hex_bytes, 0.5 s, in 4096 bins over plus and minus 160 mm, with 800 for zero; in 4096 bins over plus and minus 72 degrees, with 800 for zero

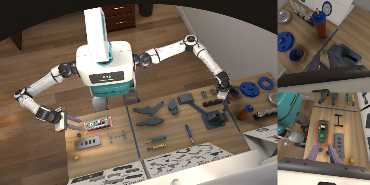R -386 1211 480, 49 87 10, 20 0 -98, 39. L 559 1232 624, 37 90 -21, -49 0 -87, 31. Base. Camera 2062, -1 86 51, 100 2 0

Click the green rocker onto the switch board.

800800800800800800B1975A80E9E5800800800C19800800800
